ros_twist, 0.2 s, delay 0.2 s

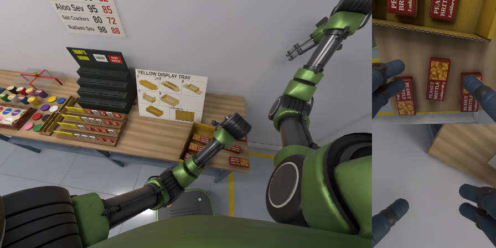R 631 -578 411, 31 19 -93, -35 93 7, 55, tips 0 -37 145, 12 36 146, -12 35 147. L 389 -244 132, 0 1 -100, 91 -41 -1, 64, tips 0 41 145, 12 -40 147, -12 -40 146. Base. Camera 103 -12 769, 52 -6 -85, -12 -99 0

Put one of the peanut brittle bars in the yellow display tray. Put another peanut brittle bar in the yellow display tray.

right_twist: {linear: {x: 0.010, y: -0.064, z: 0.055}, angular: {x: 0.09, y: -0.06, z: -0.07}}
right_gripper: {position: 0.056}
right_thumb: {thumb_x: 0.000, thumb_y: 0.000, thumb_z: 0.000}
right_index: {index_x: 0.000, index_y: 0.000, index_z: 0.000}
right_middle: {middle_x: 0.000, middle_y: 0.000, middle_z: 0.000}
left_twist: {linear: {x: -0.022, y: -0.062, z: -0.140}, angular: {x: 0.00, y: -0.02, z: -0.12}}
left_gripper: {position: 0.065}
left_thumb: {thumb_x: 0.000, thumb_y: 0.000, thumb_z: 0.000}
left_index: {index_x: 0.000, index_y: 0.000, index_z: 0.000}
left_middle: {middle_x: 0.000, middle_y: 0.000, middle_z: 0.000}
cmd_vel: {linear: {x: 0.000, y: 0.000}, angular: {z: 0.00}}
